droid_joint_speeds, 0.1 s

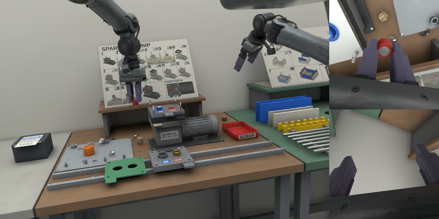R joints -19 2 5 138 -2 -81 -15, 417 -288 1135, 60 -8 -79, -17 96 -23, 94. L joints 84 34 -108 86 -68 -4 95, 513 212 1050, 1 0 -100, 73 68 1, 23. Torso joints 643. Base. Camera -491 621 1268, 85 -46 -24, -49 -87 -9

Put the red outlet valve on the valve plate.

[-0.02, 0.01, -0.01, -0.01, 0.00, 0.02, 0.01, 0.00, 0.00, -0.18, 0.12, 0.48, -0.18, -0.14, 0.53, 0.81, 0.006, 0.000, 0.000, 0.00]
